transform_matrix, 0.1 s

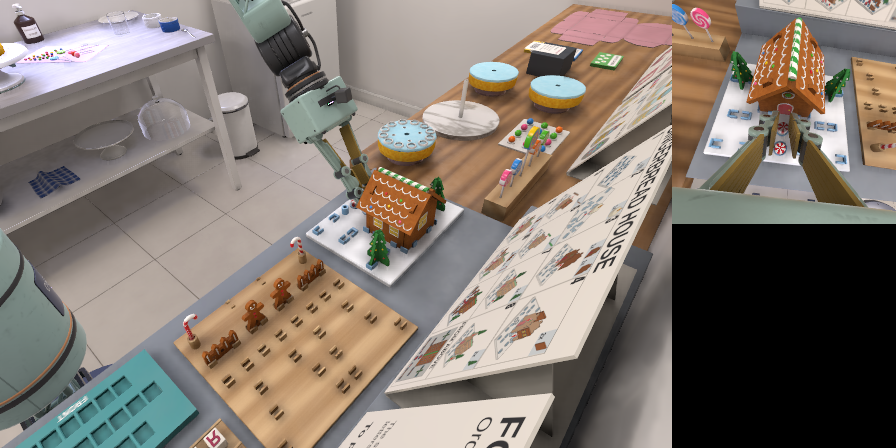R 700 -451 954, 1 -60 -80, -100 -2 0, 19. Base. Camera 178 -880 1494, 52 53 -67, 67 -74 -6
matrix: 0.014 -1.000 0.009 0.700 -0.798 -0.017 -0.603 -0.451 0.603 0.001 -0.798 0.954; gripper: 0.019
base: 0.000 0.000 0.000

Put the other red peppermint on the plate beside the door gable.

matrix: 0.014 -1.000 0.010 0.701 -0.798 -0.017 -0.603 -0.451 0.603 0.001 -0.798 0.949; gripper: 0.016
